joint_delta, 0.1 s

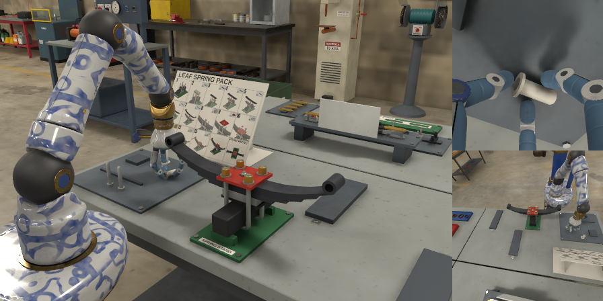R joints -13 35 5 100 -4 45 22, 516 133 890, 0 -1 -100, 100 -4 0, 34, tips 0 -25 146, 21 12 146, -22 13 146. Torso joints 528. Base. Camera -306 -750 1441, 73 57 -38, 61 -79 -2

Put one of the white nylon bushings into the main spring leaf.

R500504500501499495499501t500500500i500500500m500501500
